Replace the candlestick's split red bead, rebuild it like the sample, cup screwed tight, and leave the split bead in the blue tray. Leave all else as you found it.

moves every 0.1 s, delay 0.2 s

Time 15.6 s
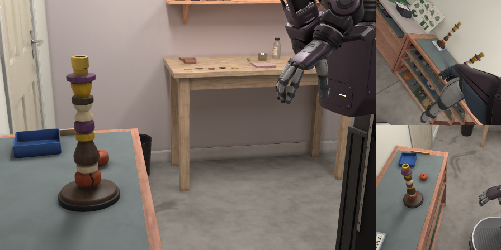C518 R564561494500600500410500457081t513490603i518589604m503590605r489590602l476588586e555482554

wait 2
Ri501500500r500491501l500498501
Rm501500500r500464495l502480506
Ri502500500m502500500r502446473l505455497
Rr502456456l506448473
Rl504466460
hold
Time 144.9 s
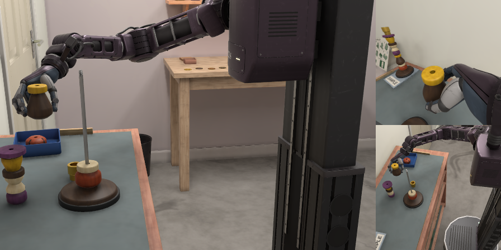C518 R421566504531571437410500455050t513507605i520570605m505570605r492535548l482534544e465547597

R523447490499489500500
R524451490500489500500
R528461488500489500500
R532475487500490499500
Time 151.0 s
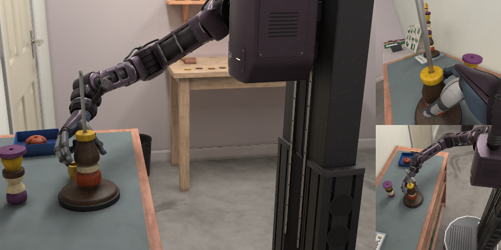C518 R443595497548571449427500432073t512496605i520582606m505582605r492533556l482533550e471561594

R473493525500503500500
R469500522500506500500i500496500m500495500
R461510517500512500500t500503500i500497500
R455517510500516500500t500501500i499500500
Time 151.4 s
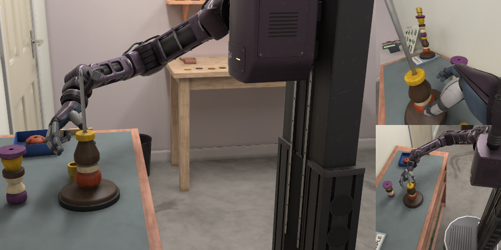C518 R432592506546571447424500435065t513500605i520578606m505577605r492533556l482533550e471558597

R453522500500519500500t500507500i500497500m500496500r500500499l500500499
R455523489500519500500t500501500i500499500m500499500r500501500l500500501
R461521481500518501500t500508500i500496500m500495500r500500499l500500499
R470517477500515501500t500499500i500501500m500501500r500500501l500500501
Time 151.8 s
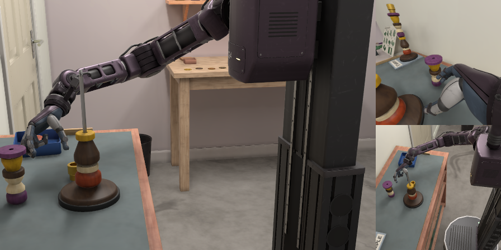C518 R415599508534571438412500452059t513504605i520576606m505575605r492534555l482533549e469561589

R482511481500510501500i500501500
R491506488500505500500
R496503494500503500500
R499501496
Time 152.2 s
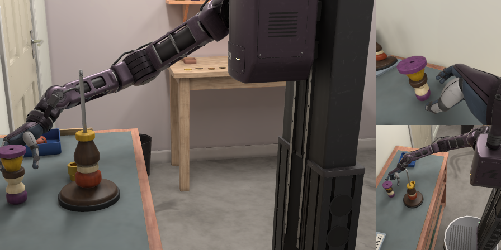C518 R404606500523570433405500468058t513504605i520576606m505575605r492534556l482533550e467562578

R501500497
hold
R501500499
hold
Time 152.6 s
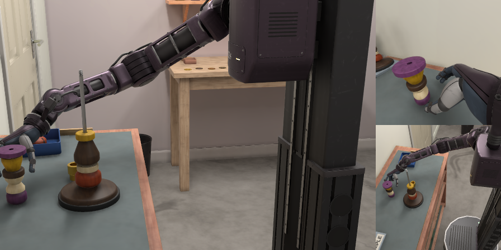C518 R403606499522570432405500470059t513504605i520576606m505575605r492534556l482533550e467562577

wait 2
R502502496
R503506493
R505511487
R506515483t500503500i500496500m500495500
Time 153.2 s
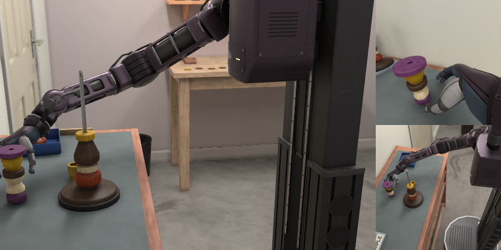C518 R403608498522570432405500470059t513504605i520576606m505575605r492534556l482533550e467563576

R507517481
R507516482m500495500
R505513486t500503500i500496500m500495500
R503508491i500496500m500495500
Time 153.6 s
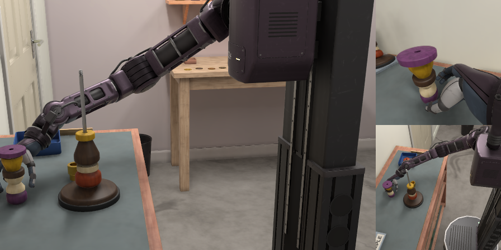C518 R406614491522570432405500470052t513506605i520572606m505570605r492534556l482533550e468566569

R502503495t500503500i500496500m500495500
R502501497t500503500i500496500m500495500
Rt500503500i500495500m500495500
Rt500504500i500495500m500495500
